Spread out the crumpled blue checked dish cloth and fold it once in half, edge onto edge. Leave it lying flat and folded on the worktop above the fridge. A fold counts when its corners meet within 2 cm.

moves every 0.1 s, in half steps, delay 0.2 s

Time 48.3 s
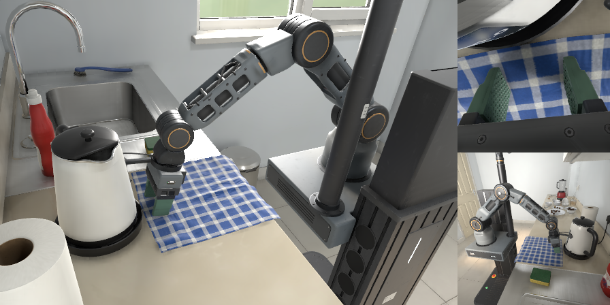C533 R470638407478597489457500590060e547545440

hold
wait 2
R505472507
R508446519502494498490
R504444549511474489472
R495464576518454476500
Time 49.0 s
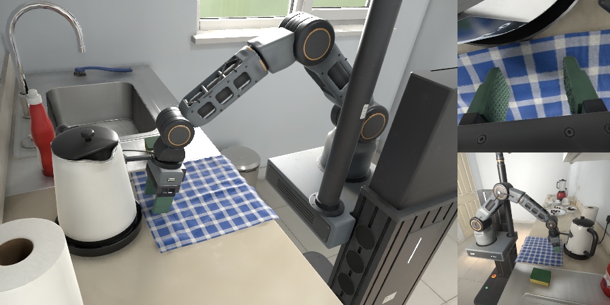C533 R470634408478597489456500590060e548544441

R480480583521446472500
R469488577518444478500
R454500564511448487500
R439512553505452494500
R432520544502452500500
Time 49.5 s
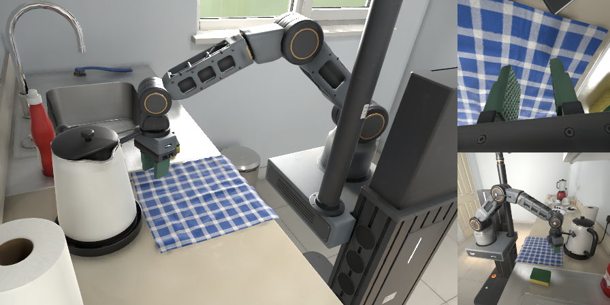C533 R466626426498600499422500563032e544546447

R432520538500456502500
R458512524500474500500
R485504509500490500500
hold
hold
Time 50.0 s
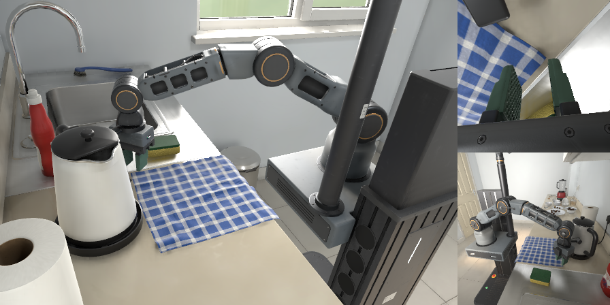C533 R451630436500600499406500533032e532561451

R500504500500502500497
R498520496502502500497
R497536494
R497544492
R497540494
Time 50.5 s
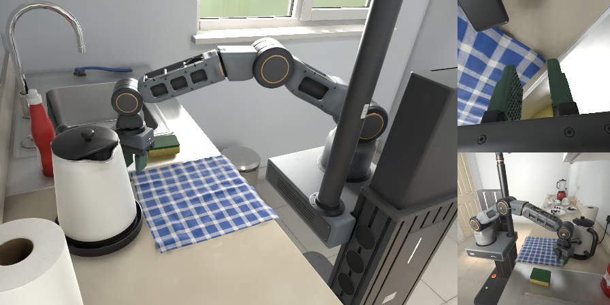C533 R451633435500600500406500533029e532562450

R498528496
R498514498
R500512500
R500510500500500500490
R500508500502500500490
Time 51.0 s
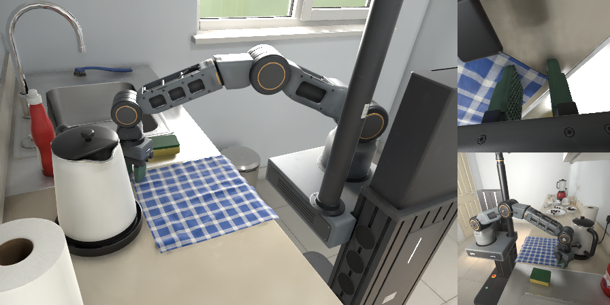C533 R450639434500600500406500533029e530566450

R500506500502500500490
hold
R500506500500500500490
R500506500500500500490
R500506500500500500490
R500506500502500500491
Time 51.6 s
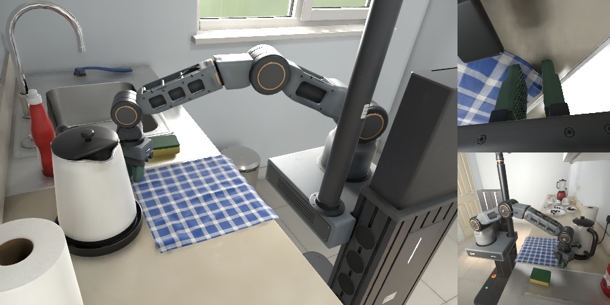C533 R450639434500600500406500533019e530566449

R500504502502502500496
hold
R500506500500500500500
hold
hold
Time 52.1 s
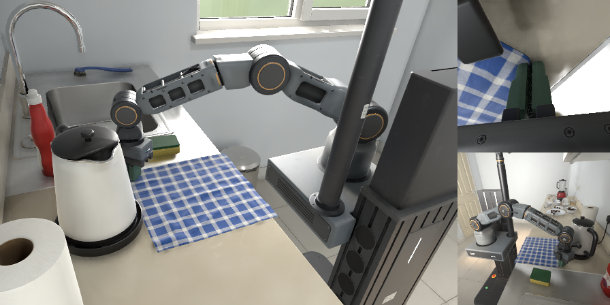C533 R450639434499600500406499533003e530566449

R502506500500500500496
hold
hold
R521476492500498498509
R543454486500494498500
R554440481502494500500
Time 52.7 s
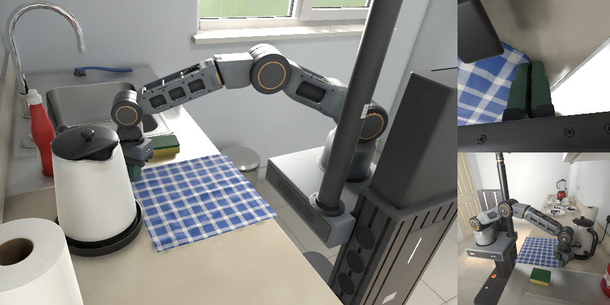C533 R450639434499600500406499533002e530565449

R554446481502494498500
R556452481500492498500
R564460480500490500500
R570470480500490502500
R570480478500488502500
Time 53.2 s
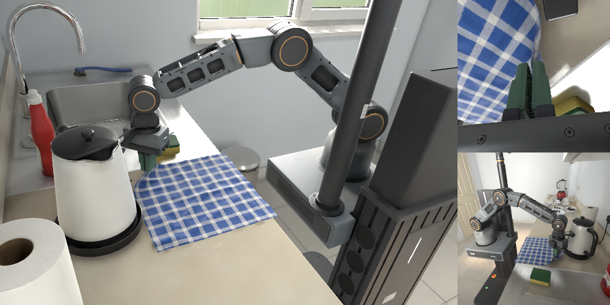C533 R463626429500600501404500528003e541549448

R574486479502486502500
R578486479502486504500
R578486479500488504500
R578488481500486502500
R575492491500484502500
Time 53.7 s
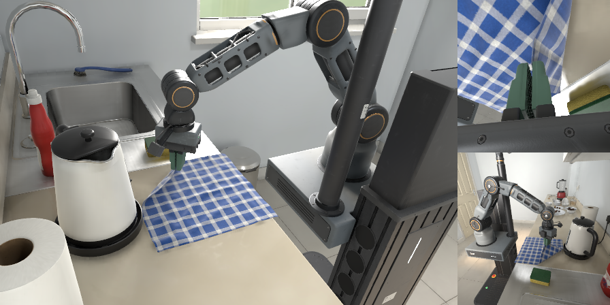C533 R483620424496600501401496517003e557535448

R574496503500482504500
R573500515499476506500
R574504523499472506500
R574506527499472506500
R571506531499472506500
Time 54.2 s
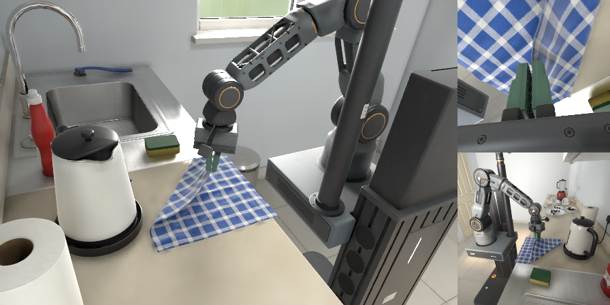C533 R504619422492600500400492500003e574525451

R563506534499472508500
R551508539499472508500
R532510547499470506500
R513512557497466506500
R494514564497464506500
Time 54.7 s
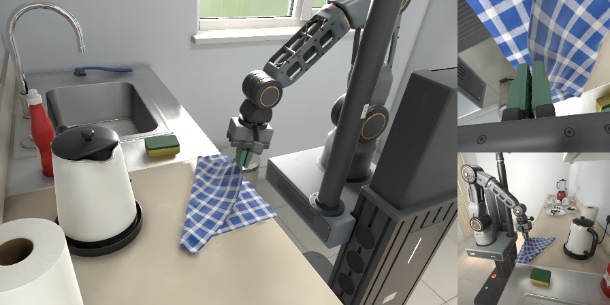C533 R521621431485599496405484474003e591521459

R482516569497464508500
R478518564497464508500
R476518560497466506500
R475522552500472504500
R472526546502480502500
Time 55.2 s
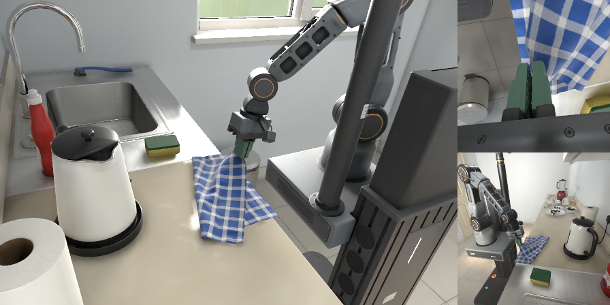C533 R520625448481597487419478446003e592520462

R472530538502484500500
R473532534500486500500
R473532532500486500500
R475530530500486500500
R484518519
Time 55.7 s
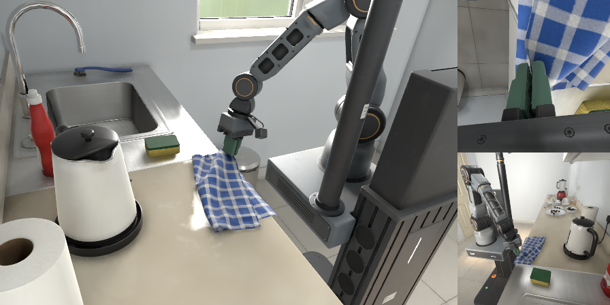C533 R513632459483597483431476431003e580523464

hold
R500500500
hold
R500500500500498500500
hold
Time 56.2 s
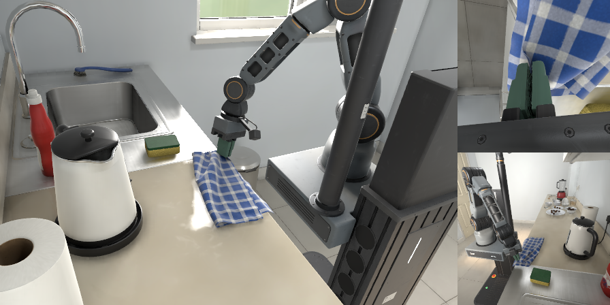C533 R509636464484597482436476427003e573525466

R500496498500502500500
R493476487502506500500
R486454477502510498500
R484444472502514496500
R484444472502514496500
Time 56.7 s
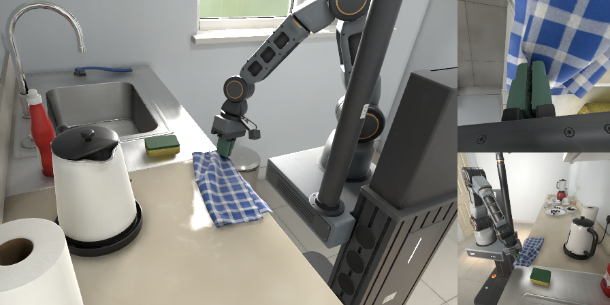C533 R509634463484597483435477428003e575524465

R482444472502514496500
R482444472502514498500
R482446472502514498500
R481450472502514496500
R475464472500516496500
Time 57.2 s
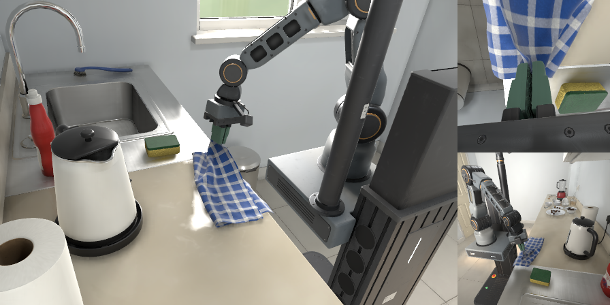C533 R504619455485598488425480436003e582522462

R468484473500516498500
R458504474500514500500
R452518473500514500500
R448526473500516500500
R456526478500514502500
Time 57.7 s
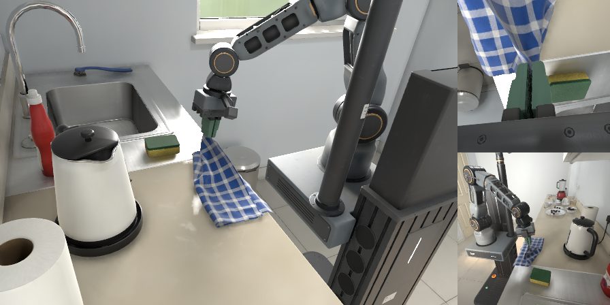C533 R497612448485599491417483447003e578523460

R486520499498504504500
R520514522498492504500
R541512538498484504500
R544512540498482504500
R545514538498482504500
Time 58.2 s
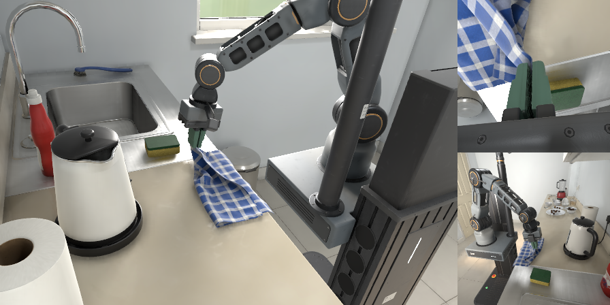C533 R490617446484598491414481453003e571526459

R543516538498482504500
R535522533498484502500
R527528531500486500500
R524532526500486500500
R522534526500486502500
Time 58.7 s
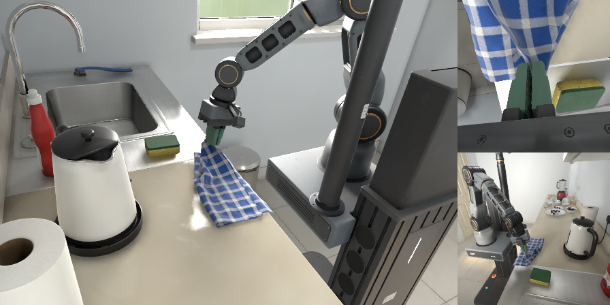C533 R501622456482597486424477440003e578523463

R522534526500486500500
R522534524500486500500
R522534524500488500500
R520532524500488502500
R513520515
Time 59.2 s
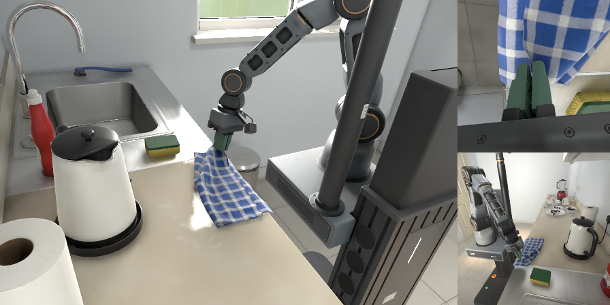C533 R507631463484597483432476430003e576524465

R504506504500498500500
R500500500
hold
hold
hold
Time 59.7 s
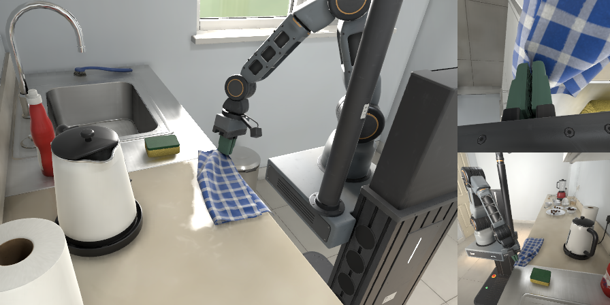C533 R510635466484597482436476427003e574525467

R500500500500500500519
hold
hold
hold
hold
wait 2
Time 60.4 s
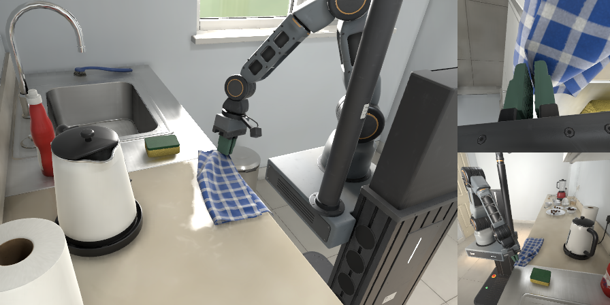C533 R510635466484597482436476427011e574525467

hold
R502494500
R506468505
R507442507500504500500
R503442490503524494500
R495458469503546488538
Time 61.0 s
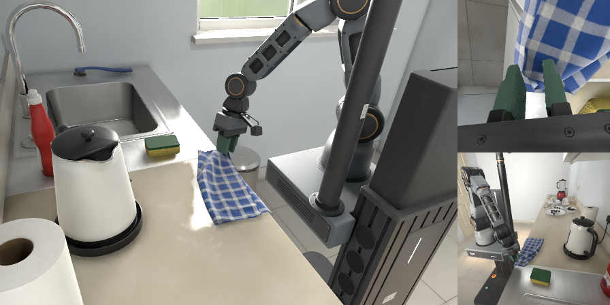C533 R510633466484597482436476427022e577524466

R489476451505566484500
R485486442506578480500
R484490438506582480500
R486492436506582482500
R490496435505584484500
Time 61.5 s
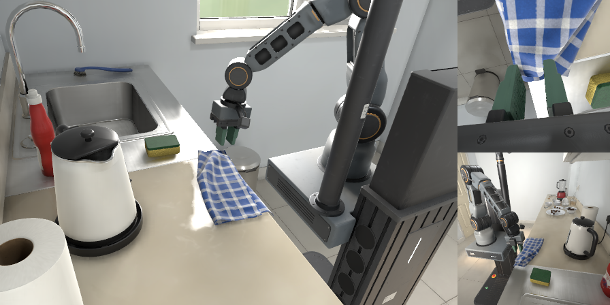C533 R509622457489599492408487462028e582522463

R490502435503586488500
R492512437501586492500
R496518437498584498500
R496520439498584502500
R496522439498584502500
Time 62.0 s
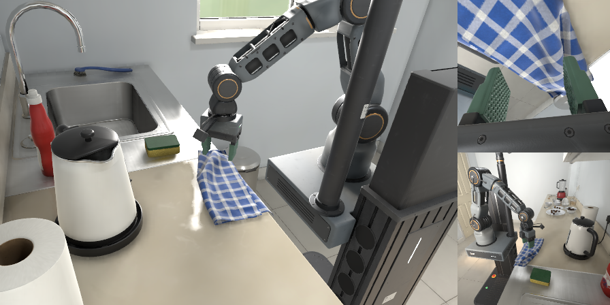C533 R506622440500600501407500537060e574525456

R498524440500584500500
R499522444500578500500
R499512466498548500500
R499504490498518500500
hold
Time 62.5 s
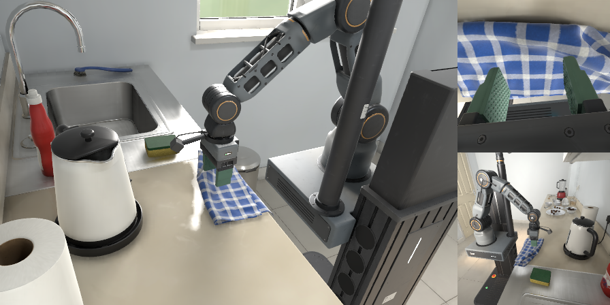C533 R505628424500600501459499591060e568528449

hold
R500502500
R502520500
R502540500
R500548500
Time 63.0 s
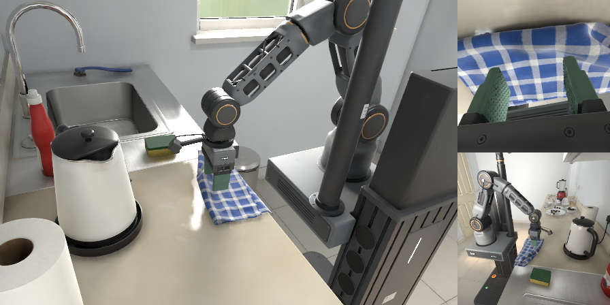C533 R505629422500600500466500594060e567529449

R500544500
R502528500
R502514500
hold
R504508502500502500500
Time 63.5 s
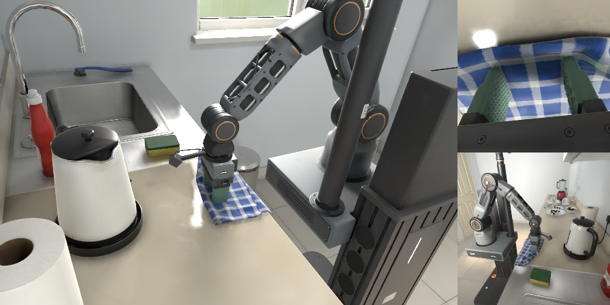C533 R505639422500600500466500594060e562532447

R514506505500514500500
R523506508500526500500
R529504509500530498500
R531506509500532498500
R533506509500534500500
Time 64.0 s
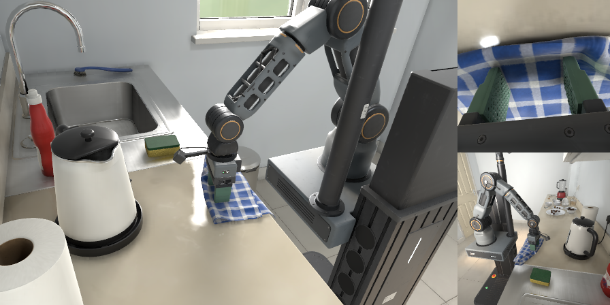C533 R508639423499600499478500598060e564531447

R539504510500532500500
R541504510500532498500
R539504510500528498500
R526504506500518500500
hold
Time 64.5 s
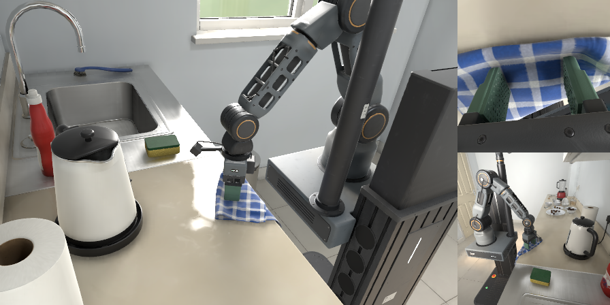C533 R517639426500600500507500600060e569528449

hold
R502504500500500498500
hold
hold
hold
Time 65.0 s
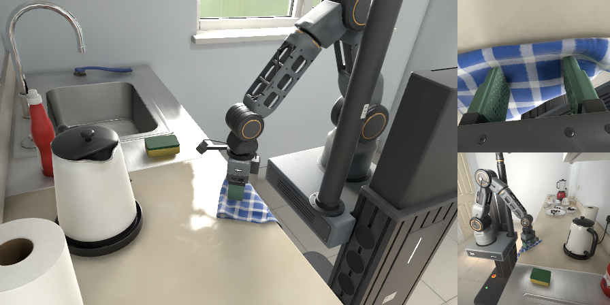C533 R519639426499600500512500599060e571527450

hold
hold
hold
hold
hold
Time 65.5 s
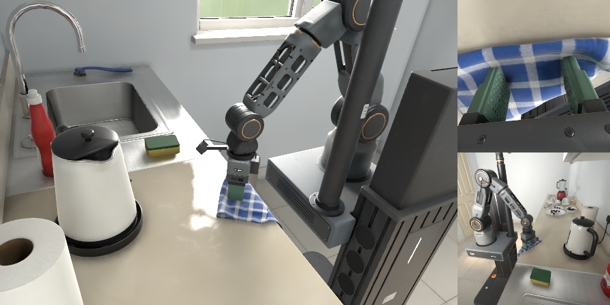C533 R519639426500600500512500599060e571527450

hold
hold
hold
R498506498500494500500
R493506491500480498500
R483506484500468498500
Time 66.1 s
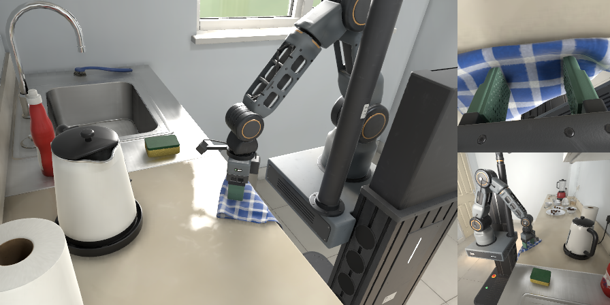C533 R519639426500600500512500599060e571527450

R478506480500464498500
R474504477502464498500
R468504475502466500500
R462506472500466500500
R458506472500466500500
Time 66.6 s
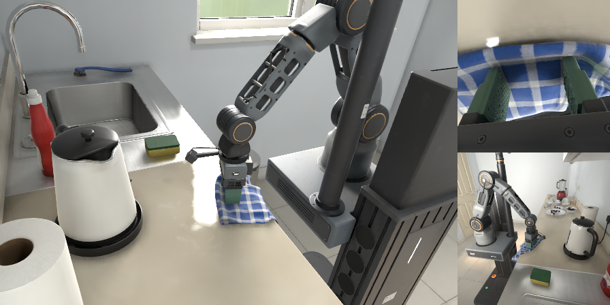C533 R513639422501600501484500599059e567529447

R453506469500472500500
R449506469
R447506469
R447506469502498500500
R445506469
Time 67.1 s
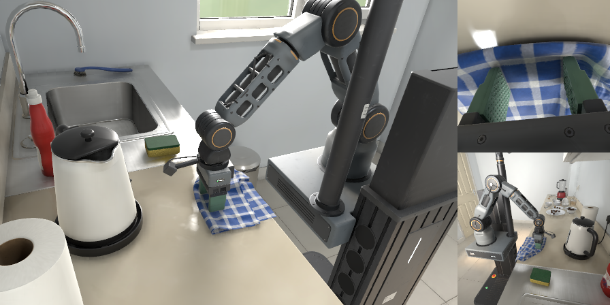C533 R501639414501600500463500593060e560534443

R443506469500498500500
R441506468
R440506470
R454506476
R477506488
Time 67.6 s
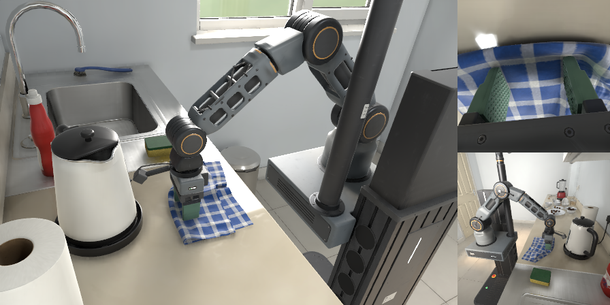C533 R487639406501600500462500592060e551543438

hold
R498506500
hold
R500486502
R501458506
R504444526500504502490
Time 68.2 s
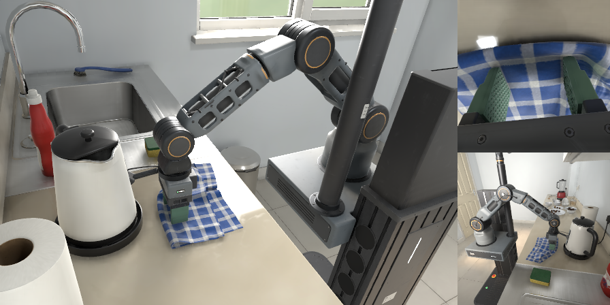C533 R482639403501600500462500592060e547547436

R510454565500516502472
R515470594500524500500
R519476602500526500500
R521482602502526500500
R519492602502526500500
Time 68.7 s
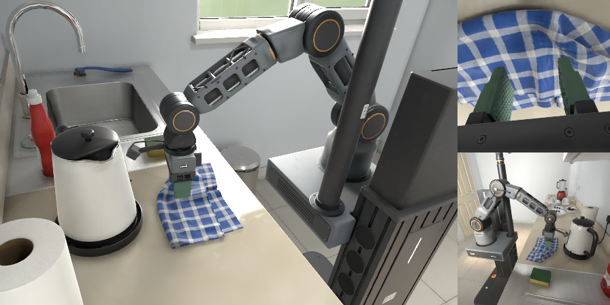C533 R484628416500600500471500596046e553539444

R517504600500524500500
R517518596500522500500
R515522574502518500500
R507514537
hold
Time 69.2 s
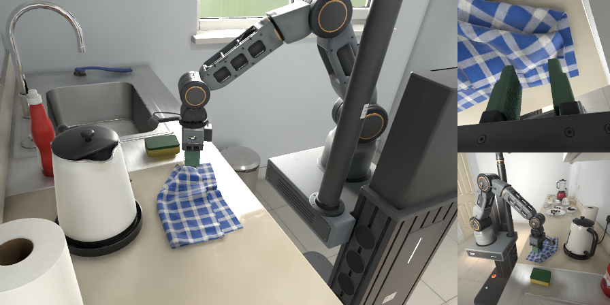C533 R489628443500600500494500600032e559532455

R500500500500500500500
hold
hold
R500522498
R500542498500502498500
R500542498
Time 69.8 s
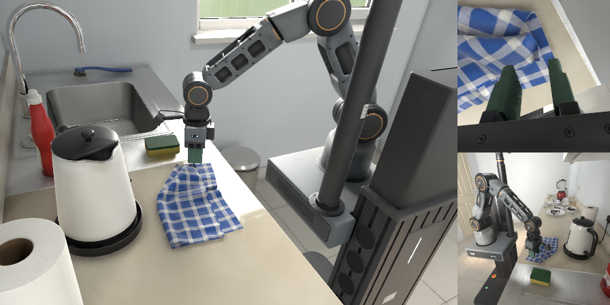C533 R490630447500600500498500600032e559532457

R500526498
R502512500
hold
hold
R500500500498500500468
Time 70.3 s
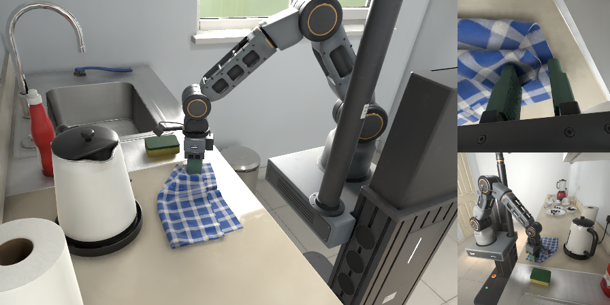C533 R490638447501600501499499600032e555535456

hold
hold
hold
hold
hold
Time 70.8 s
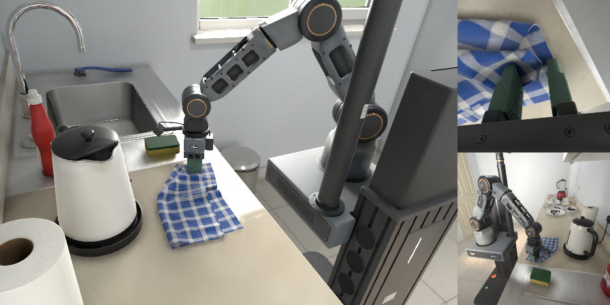C533 R490638447501600500499500600024e555535456

hold
hold
R500498500
R498486498
R495472493
